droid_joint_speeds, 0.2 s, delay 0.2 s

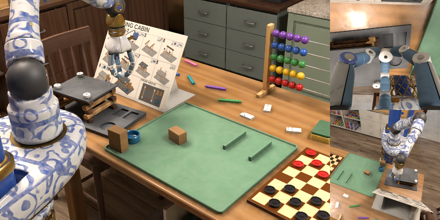R joints -37 43 -53 102 41 56 103, 526 -10 165, 0 0 -100, -73 -69 0, 21, tips 0 -18 147, 18 10 147, -14 8 146. Torso joints 532. Base. Camera -786 -801 840, 79 37 -48, 41 -91 -4

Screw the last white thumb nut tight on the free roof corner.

[-0.03, 0.05, 0.09, 0.07, 0.07, -0.13, 0.02, 0.96, 0.000, 0.000, 0.000, 0.000, 0.000, 0.000, 0.000, 0.000, 0.000, 0.000, 0.000, 0.000, 0.00]
